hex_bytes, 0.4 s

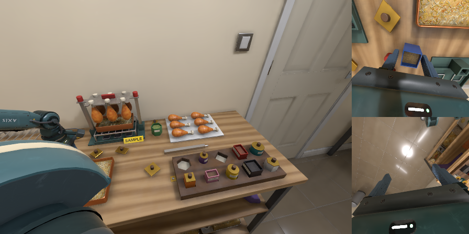R 499 194 -65, 0 100 0, -83 0 56, 110. L -444 483 382, 0 100 -1, 0 -1 -100, 59. Base. Head 34 34. Camera 524, 0 57 82, 100 0 0

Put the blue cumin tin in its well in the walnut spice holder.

8008008008008008000008027FF804800800800DEF800800800800800
